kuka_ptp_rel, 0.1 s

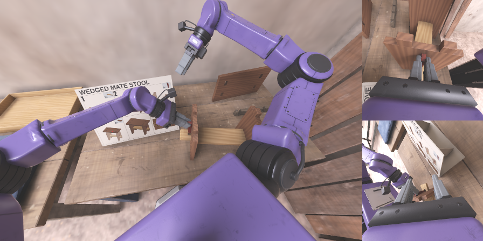R joints 136 68 59 89 110 107 -46, 488 -296 321, -2 65 -76, 55 -63 -55, 50. L joints 99 5 82 89 130 58 -80, 329 -215 197, -47 -63 -61, -80 60 0, 11. Torso joints 663. Base. Head -34 55. Camera 110 -41 608, 48 -32 -82, -56 -83 0

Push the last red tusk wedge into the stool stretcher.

R: PTP_REL {A1 0.88, A2 -0.21, A3 -0.63, A4 -1.34, A5 -1.66, A6 1.09, A7 2.57}
L: PTP_REL {A1 0.02, A2 -0.01, A3 0.00, A4 0.04, A5 -0.01, A6 -0.04, A7 0.05}
L: GRIP(0.0)
